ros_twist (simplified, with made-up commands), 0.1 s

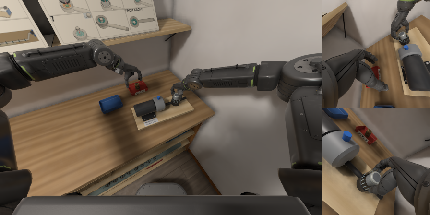R 599 -91 87, 0 0 -100, 85 52 0, 43, tips 8 12 104, 21 67 105, 7 68 105, -8 36 47, -18 35 43. L 585 141 200, 0 0 -100, -77 64 0, 70, tips 13 2 105, 20 -81 105, 6 -80 105, -8 -34 56, -17 -33 50. Base. Head 0 50. Camera 132 1 545, 64 0 -77, 0 -100 0

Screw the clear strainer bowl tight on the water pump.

right_twist: {linear: {x: 0.000, y: 0.000, z: 0.000}, angular: {x: 0.00, y: 0.00, z: 0.00}}
right_gripper: {position: 0.028}
right_thumb: {thumb_x: 0.000, thumb_y: 0.000, thumb_z: 0.000}
right_index: {index_x: 0.000, index_y: 0.000, index_z: 0.000}
right_middle: {middle_x: 0.000, middle_y: 0.000, middle_z: 0.000}
right_ring: {ring_x: 0.000, ring_y: 0.000, ring_z: 0.000}
right_little: {little_x: 0.000, little_y: 0.000, little_z: 0.000}
left_twist: {linear: {x: 0.000, y: 0.000, z: 0.000}, angular: {x: 0.00, y: 0.00, z: 0.00}}
left_gripper: {position: 0.070}
left_thumb: {thumb_x: 0.000, thumb_y: 0.000, thumb_z: 0.000}
left_index: {index_x: 0.000, index_y: 0.000, index_z: 0.000}
left_middle: {middle_x: 0.000, middle_y: 0.000, middle_z: 0.000}
left_ring: {ring_x: 0.000, ring_y: 0.000, ring_z: 0.000}
left_little: {little_x: 0.000, little_y: 0.000, little_z: 0.000}
cmd_vel: {linear: {x: 0.000, y: 0.000}, angular: {z: 0.00}}
head: {pan: 0.00, tilt: 0.00}
